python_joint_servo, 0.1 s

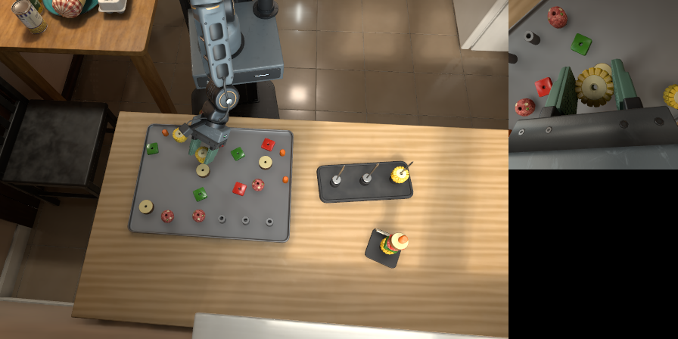R joints 0 17 136 -112 29 -36, 475 -86 959, 55 -45 -70, -63 -78 0, 43. Torso joints 522. Camera 882 50 1865, -35 1 -94, 12 99 -4
arm.servo_j([0.005, 0.301, 2.373, -1.955, 0.501, -0.626])
arm.gripper.move(0.043)
torso.move(0.522)

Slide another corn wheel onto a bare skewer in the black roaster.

arm.servo_j([-0.134, 0.256, 2.343, -1.794, 0.491, -0.783])
arm.gripper.move(0.035)
